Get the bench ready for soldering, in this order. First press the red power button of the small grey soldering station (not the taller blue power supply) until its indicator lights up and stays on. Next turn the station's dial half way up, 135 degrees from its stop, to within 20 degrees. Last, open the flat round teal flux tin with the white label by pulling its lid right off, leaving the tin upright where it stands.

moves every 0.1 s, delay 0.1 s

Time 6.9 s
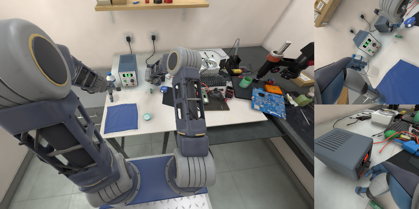C552 R498657428456575549590537524020t512516604i513562605m505536562r491534555e528558346 L441621366500600500512500401080t513510603i518411604m503411605r489410602e458519283

R509497494504500486500
R512498499505500483500
R512498501505500481500
R511498502505500481500
R510499503506500481500
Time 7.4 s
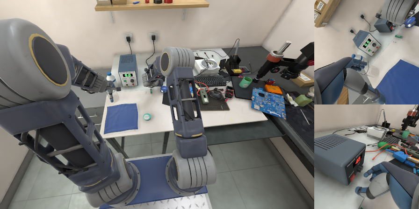C552 R504656426478581555596507527020t512516604i513562605m505536562r491534555e518559346 L441621366500600500512500401080t513510603i518411604m503411605r489410602e458519283

R510498503506500481500
R510498503505500481500
R510498503505500482500
R508499502505500486500
R506499502504500490500
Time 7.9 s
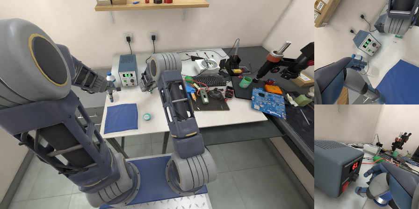C552 R510656428505578562593473526020t512516604i513562605m505536562r491534555e510565347 L441621366500600500512500401080t513510603i518411604m503411605r489410602e458519283

hold
R502500500500501498500
R501499499
R500499499500500500500
R499499500
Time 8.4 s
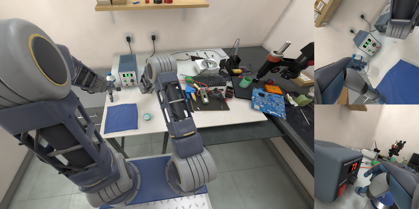C552 R512656429511576564591466525020t512516604i513562605m505536562r491534555e508567347 L441621366500600500512500401080t513510603i518411604m503411605r489410602e458519283

R497502506
R496504511
R496505511
R497503508
R499501504
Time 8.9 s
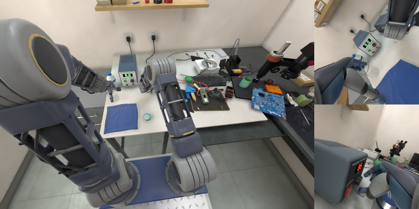C552 R510658433511576564591466525020t512516604i513562605m505536562r491534555e508571349 L441621366500600500512500401080t513510603i518411604m503411605r489410602e458519283

hold
hold
Rt500505500i499495500
hold
Rt500505500i500494500
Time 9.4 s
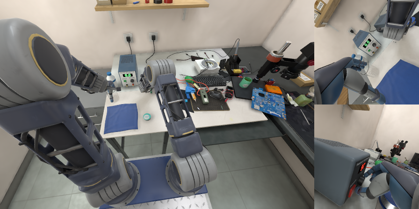C552 R510658434511576564591466525017t512519604i513560606m505536562r491534555e508571350 L441621366500600500512500401080t513510603i518411604m503411605r489410602e458519283

Rt500504500i500494500
Rt500504500
Rt500499500i500498499
Rt501507498i502491497m500500499r500500499
Rt502515495i503483494m500500497r500500497
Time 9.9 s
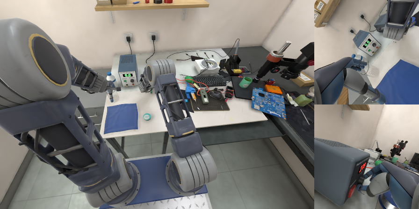C552 R510658434511576564591466525012t512522604i512556606m505537562r491534555e508571350 L441621366500600500512500401080t513510603i518411604m503411605r489410602e458519283

R499499499500500501500t502521493i504479492
R500498500498500508500i503479492m500500497r500500498
R501497500496500515500m500500497r500500498
R502497500495500519500t502518494r500500498
R502498500495500520500m500500497r500500498
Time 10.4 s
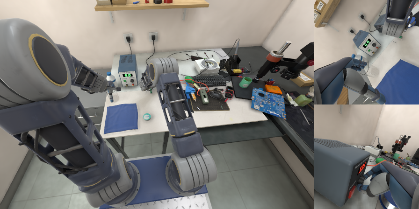C552 R510658434500579561595480526009t512524604i513554605m505537558r492534552e514567349 L441621366500600500512500401080t513510603i518411604m503411605r489410602e458519282

R502498500495500519500
R503498500495499519500m500500498r500501498
R503498500495499519500m500500498e531492500
R503498500495500519500
R503499500494500519500m500501498r500501498
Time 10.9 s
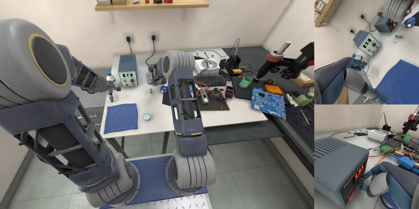C552 R510658434471579553595517526009t512524604i513554605m505537554r491535549e529562349 L441621366500600500512500401080t513510603i518411604m503411605r489410602e458519283

R503499500494500519500
R503499500495500519500
R503500500495500520500
R503500500495500520500
R503500499495500519500
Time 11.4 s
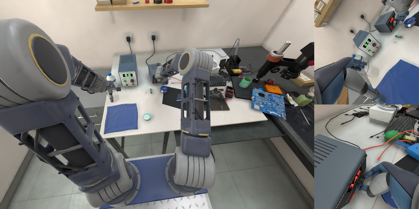C552 R511658435444569546583552522010t512524604i513554605m505538553r491536547e546563349 L441621366500600500512500401080t513510603i518411604m503411605r489410602e458519283

R503500499495499519500
R503500500495499518500t503514496i503485495
R502500500497500511500t501505499i501495499
R501499499499500504500t500499500i500501500
Rt500497500i500503500
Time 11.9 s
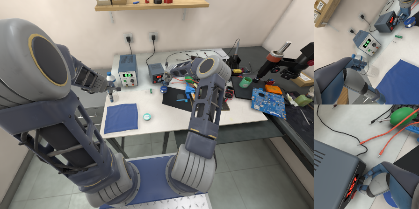C552 R511658435427555541565574518011t512523604i513555605m505538553r491536547e561570349 L441621366500600500512500401080t513510603i518411604m503411605r489410602e458519283

Rt500495500i500504500
Rt501494500i500506500m500499504r500499504
R500500499t501496500m500498506
Ri500502500m500499506r500499505
R500499499500500499500m500500505r500499504
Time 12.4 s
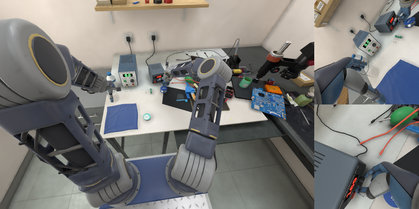C552 R511658435427554541565574518020t512517604i513562605m505536558r492535551e561571349 L441621366500600500512500401080t513510603i518411604m503411605r489410602e458519283

R499499499502500492500r500499504
R498498498504500485500m500500502
R497497498506500481500
R499497499506500481500m500500501
R498497499505500481500
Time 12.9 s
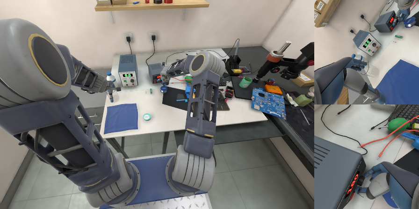C552 R511658434440566545579557523020t513517604i513562605m505536562r492534555e545563349 L441621366500600500512500401080t513510603i518411604m503411605r489410602e458519283

R498497498505501481500
R497498498506501480500
R498498499506500480500
R498498499505500481500
R498498499505501481500
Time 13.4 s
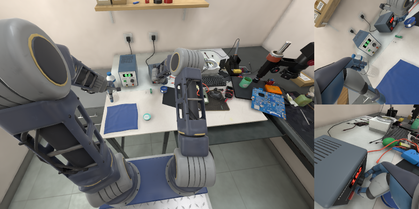C552 R511658434466579552594523526020t513517604i513562605m505536562r492534555e527561348 L441621366500600500512500401080t513510603i518411604m503411605r489410602e458519283

R497498499506501481500
R497499498506500481500
R498500498505500481500
R498500499505500481500
R497500498506500480500
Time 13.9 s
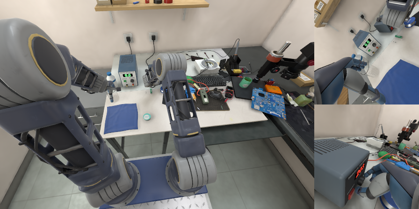C552 R510658434494580560596487526020t513517604i513562605m505536562r492534555e513567349 L441621366500600500512500401080t513510603i518411604m503411605r489410602e458519283

R497499498506500482500
R499499499503501489500
R500499500501501496500
hold
R500499499t500504500i500495500
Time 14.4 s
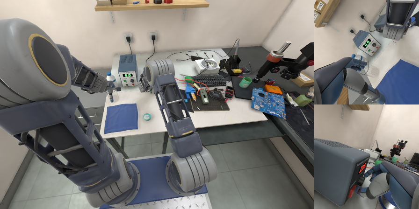C552 R510658434511576564591466525020t513517604i513562605m505536562r492534555e506571349 L441621366500600500512500401080t513510603i518411604m503411605r489410602e458519283

hold
Rt500504500i500495500
Rt500503500i500495500
Rt500503500
Rt500503501i500499500
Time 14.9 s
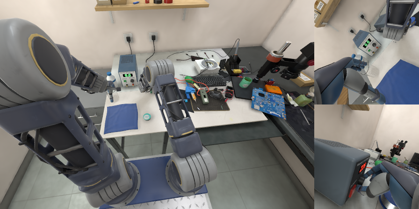C552 R510658434511576564591466525013t513521604i513556606m505536562r492534555e506571349 L441621366500600500512500401080t513510603i518411604m503411605r489410602e458519283

Rt500503500
Rt500503499i501493498
Rt501510497i502485496m500500498r500500498
Rt501517494i503478492m500500497
R500499499500500501500t502519494i504478492r500500497
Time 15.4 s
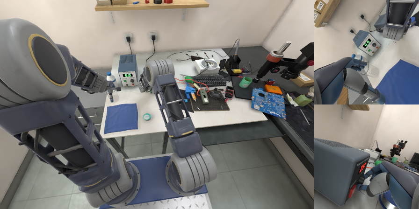C552 R510658434511576564591466525009t513524604i513555605m505536561r492534554e506571349 L441621366500600500512500401080t513510603i518411604m503411605r489410602e458519283

R501499499498500508500t502520493i504478492m500500497
R502499500496499515500r500500498
R502498500495499519500m500500497r500500498
R502498500495500520500r500500498
R502499500495500519500t501518494i502480492m500500497r500500498
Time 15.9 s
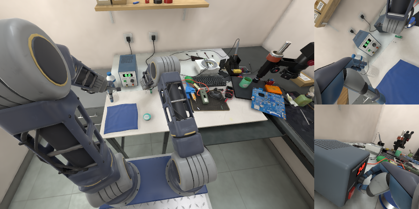C552 R510658434494580560596488526009t514524604i514554606m505536557r492534551e515565349 L441621366500600500512500401080t513510603i518411604m503411605r489410602e458519283

R502499500494499519500t501515495i502482493r500501498
R502499500494499520500t501513496i501484494m500500498r500501498
R502499501495500520500m500501498
R502499500495500519500t501515495i501483494r500501499
R503500500495499519500t501516495i502482494m500501499r500501499
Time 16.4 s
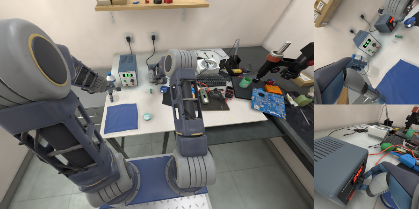C552 R511658434465578552594525525009t514524604i513554605m506537553r492535548e530561348 L441621366500600500512500401080t513510603i518411604m503411605r489410602e458519283

R503500500495499519500t501518494i503481493r500501499
R503500500494500519500
R502501500494500519500t501517494
R502501499495500519500
R502501499495500519500
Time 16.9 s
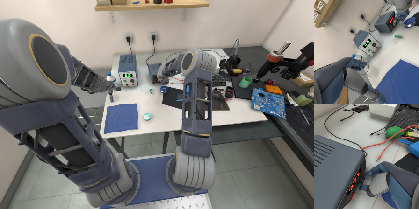C552 R511658435439566544579558522009t513524604i513554605m506537553r492536547e549564349 L441621366500600500512500401080t513510603i518411604m503411605r489410602e458519283

R502501500495500518500t501513496i502486495
R502500500497500512500t500504499i500495499
Rt500499500i500501500
R500499499t500497500i500504500
Rt500496500i500505500
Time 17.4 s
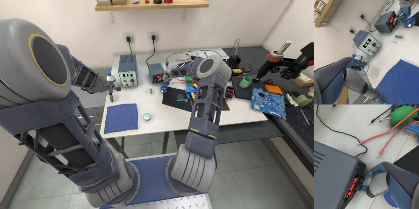C552 R511658435427554541565574518012t513522604i512556606m506538553r492536547e560570349 L441621366500600500512500401080t513510603i518411604m503411605r489410602e458519283

Rt500494500i500507500m500499504r500499504
Rt500496500i500505500m500498506r500498505
Ri500502500m500499507r500498506
R500499499m500500505r500499505
Rm500501504
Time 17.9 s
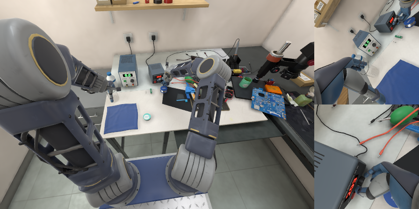C552 R511658435427554541565574518020t513517604i513562605m506536559r492534553e560570349 L441621366500600500512500401080t513510603i518411604m503411605r489410602e458519283

hold
hold
Lm500501500
Li498500500m500513500r500507501
Li497500500m500540488r500532497
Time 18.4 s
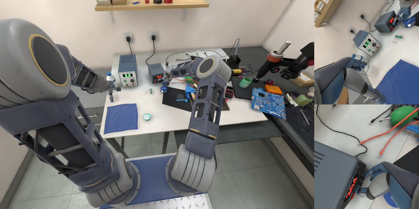C552 R511658435427554541565574518020t513516604i513562605m506537562r492534555e560570349 L441621366500600500512500401080t513510603i518411604m503412605r489410602e458519283

Li496500500m501546471r501553476
Li497500500m502534461r502545460
Lm502514470r501522459
Lr501504477
Lm500501495
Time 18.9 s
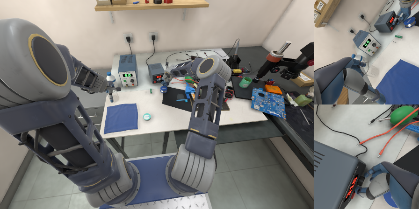C552 R511658435427554541565574518020t513516604i513562605m506537562r492534555e560570349 L441621366500600500512500401061t513510603i513411604m505463565r491467561e458519283

Lr500499497
R503496497500499500500 L502500498500503500500t500492501i499508501
R509491494501498500500 L505501497500507500500t500488497i500511497r500500499
R512484490504495499500 L508503496500511499500t500488494i500508498
R511477487507489498500 L512504495499516499500t500495494i500505494
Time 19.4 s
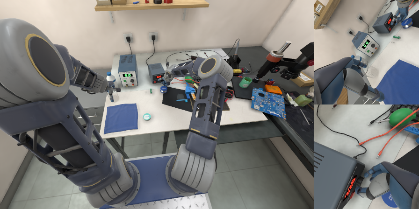C552 R513656433426554540565573520020t513516604i513562605m506537562r492534555e564567346 L443621366500600500505500400045t513501603i513422603m505463563r491466556e456519282

R508474484510485498500t500488501i500512500 L513505494499519499500t500497496i500503497
R505475483511484498500t500487501i500513500 L514505494499519499500t500494500i500507499m500500499r500500499
R501479481511484498500t500489500 L514505493499519499500t500499498i500501497m501500500r501500500
R498485477510484498500 L514505494499519499500t500495499i500504500m500500499r500500499
R495491472510484498500 L513505494499518498500t500490498i500509499m500500497r500500498
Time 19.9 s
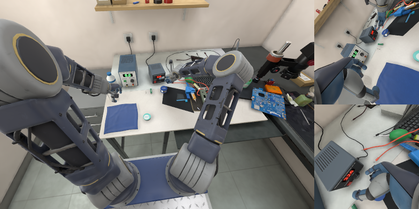C552 R516644424419551529558564550039t513504605i512574606m506537562r492534555e572558336 L450625363501600497471498404036t513494598i513428599m505463562r492466555e452520284

R492496467510485498500i500501500 L513505494499518498500t500502499i500498499m500500501r500500501
R489499463510485499500e453462490 L513505494499518499500m500500501r500500501
R488498461510484499500e457470491 L512505495499518499500m500500502
R490501461511484498500e472482493 L513505494499518499500
R489501460511484498500e483488494 L514505494499519499500
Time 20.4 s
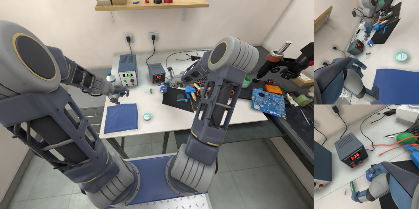C552 R511643405414550514542551575041t513503604i512575605m506537562r492534555e555543331 L457627360502600495441497419038t513495596i513426598m505463562r492466555e448522289

R488502460511485498500e491492495 L514505494499519499500
R488502460510484498500 L514505494499519499500
R488502460510484498500 L515505494499519499500
R487502460511484498500 L516506494499519499500
R487502459511484498500 L517506493499519499500
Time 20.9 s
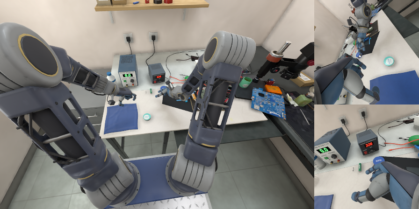C552 R505645384414552500519533593041t513503604i512575605m506537562r492534555e551540328 L465631357501600492416497445038t513495596i513426597m505463563r492466555e445525295

R486503457510483498500 L519508492499519499500
R486504456510483498500 L521509492499519499500
R486507459511484498500 L520510493499519499500
R487511465511484498500e503512512 L518510495499518499500
R489517476510484498500 L517510496499518498500
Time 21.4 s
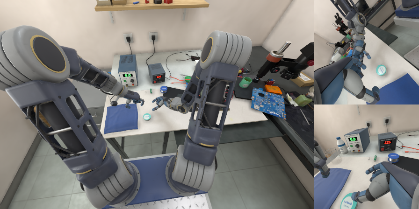C552 R497648362419557486491513599041t513503604i512575605m506537562r492534555e550542331 L475636354500599490403498477038t513495596i513426597m505463563r492466555e443529303

R491520487509485498500 L515510497499519499500
R493521494508488499500 L513511497499519499500
R495517497505492499500 L513512499499516499500
R498509499 L513515500499510499500
L513518502
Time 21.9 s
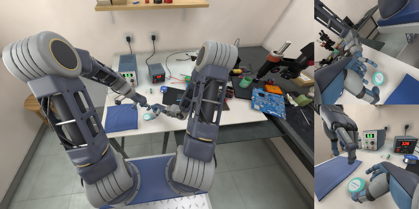C552 R494658356425562477471500596041t513503604i512575605m506537562r492534555e551551340 L483642353499599488400500509038t513495596i513426597m505463563r492466555e443536314

L513519503500501500500
L511516503
L506509501
hold
hold
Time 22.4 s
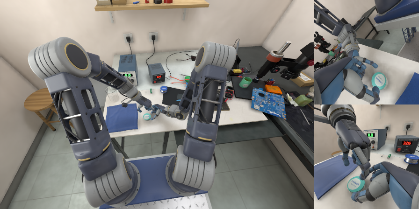C552 R494658356425562477471500596041t513503604i512575605m506537562r492534555e551551340 L487650354499599488401500511038t513495596i513426597m505463563r492466555e443541320

hold
hold
hold
L500498499
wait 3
R496505497 L500504498
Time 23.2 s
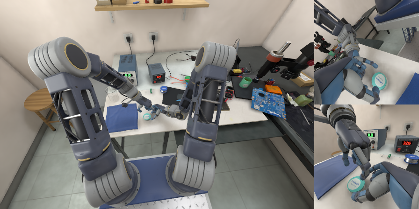C552 R494658356425562477471500596041t513503604i512575605m506537562r492534555e551551340 L487650354499599488401500511038t513495596i513426597m505463563r492466555e443540319

R493511495 L500509498
R492514495 L500512498
R493513497 L501511498
R496508498 L501506498
R499502498501500500500
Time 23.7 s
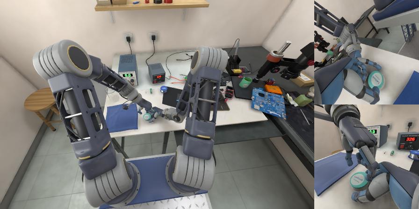C552 R490663355425562477471500596041t514503604i513576606m506537562r492534555e549558345 L488655354499599488401500511038t513495596i513426597m505463563r492466555e442544322

hold
Rt498506500i499495500
R499501499t498512500i499489500
Rt498512500
Rt498509500i499489500
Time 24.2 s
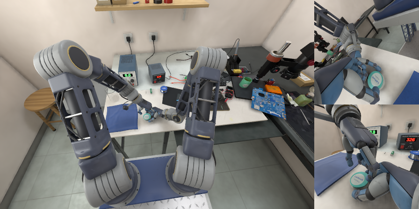C552 R490663355425562478471499596031t515510605i514571606m506537562r492534555e549558345 L488655354499599488401500511038t513495596i513426597m505463563r492466555e442544322

Rt498503500i499496500
Rt499509499i500490499m500500497r500500498
Rt499514498i501485498
Rr500500497
Rt498516497i500483497m500500497 Li500499499
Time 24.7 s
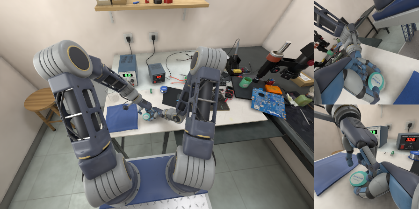C552 R490664355425562478471499596025t515514604i514567605m506537559r492534552e549558345 L488655354499599488401500511038t513495596i513426597m505463563r492466555e442544322

Rt499516497r500500498
Rm500500497r500500498
Rm500500497r500500498 L500500499
L499503499
Rm500500498r500501498 L499506500i500498500
L499509500i500498501
L499511500
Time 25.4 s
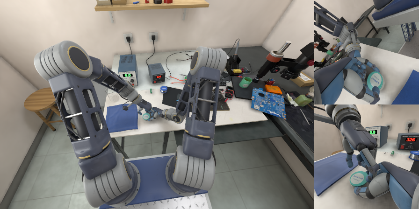C552 R490663355424561478471499596024t515515604i514567605m506537554r492534549e549558345 L487657354499599488401500511039t513496596i513425597m505463563r492466555e441545324

Rm500501499r500501499 L499513500
L499512500
L499509499501500501500i500501500
L499507499
hold
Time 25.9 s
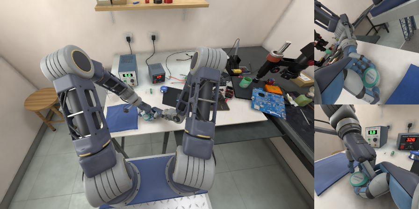C552 R490663355424561478471499596025t515515604i514567605m506538553r491535548e549558345 L487663354499599488401500511039t513496596i512424597m505463563r492466555e439550327

hold
hold
Lt500490495i501512494
Lt500488494
Lt500498499i500499500
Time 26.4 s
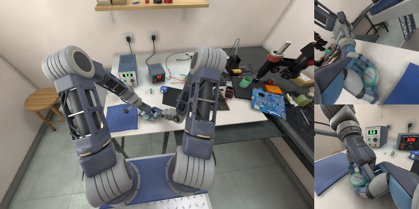C552 R490663355424562477471499596025t515515604i514567605m506538553r491535548e549558345 L486664354498599488401499511029t513489593i513431594m505463563r492466555e439550327

Lt500498502i500504502m500500498r500500499
Lt500492501i501512500m500500497r500500497
Lt501486499i502516497
Li502513497m500500497r500500498
Li502513496r500500498
Lm500500497r500500498
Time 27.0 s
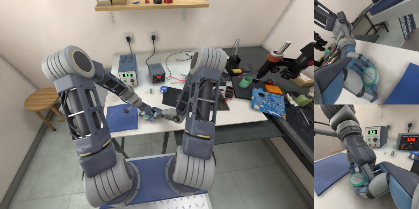C552 R490663355425562477471499596025t515515604i514567605m506538553r491535548e549558345 L487664354498599488401500511029t513489595i514433595m505463558r492466552e439550327

Lr500500498
Lt502487498m500500497r500500498
hold
L500497499m500500498r500499498
L500496499
L500495499m500499498
L500494500
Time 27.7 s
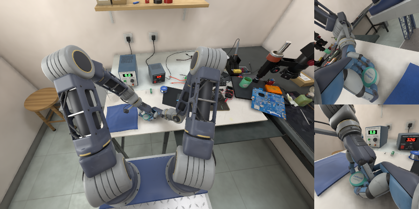C552 R490663355425562477471499596025t515515604i514566605m506538553r491535548e549558345 L486663354498599488401499511029t513489595i514433595m505463554r492465548e440549327

L500494500r500499499
L500494499
L500492499
L500489499
L500488499e506491494
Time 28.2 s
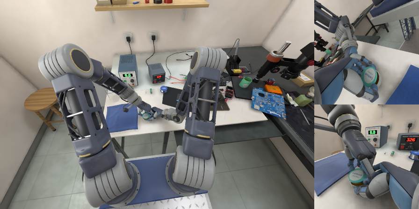C552 R490663355424562478471499596024t515516604i514566605m506538553r491535548e549558345 L486660354498599488401500511029t513489595i514433595m505462553r492464547e440546324

L500491499
L501495499
Rt499515497i501483497r500501499
hold
hold
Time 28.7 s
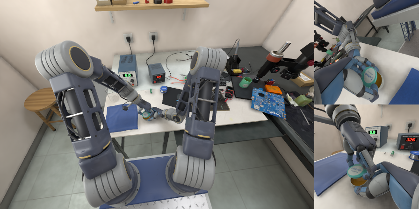C552 R490664355424562478471499596023t515516604i514566605m506538553r491536547e549558345 L487657354498599488401500511029t513489595i514433595m505462553r492464547e442544323

L495498505
Rt499511498i500487498 L491496512
Rt500504500i500495500 L490495518
Rt500499500i500501500 L492496522
Rt500498500i500503500 L496499526
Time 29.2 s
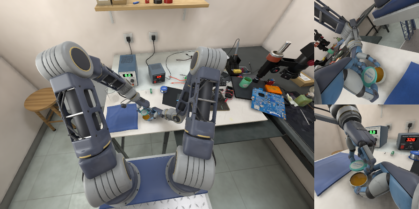C552 R490664355425562477471499596025t515515605i514566605m506538553r491536547e549558345 L483655360498599488401500511029t513489595i514433595m505462553r492464547e441546325

Rt500496500i500505500 L501502528
R500500499t498488500i499512500m500499504r500499504 L504504529
Rt497486499i498513499m500499506r500498505 L505506527
Rt496487499i497512499m500499506 L504511520
Rt496492499m500500505r500498505 L503516512
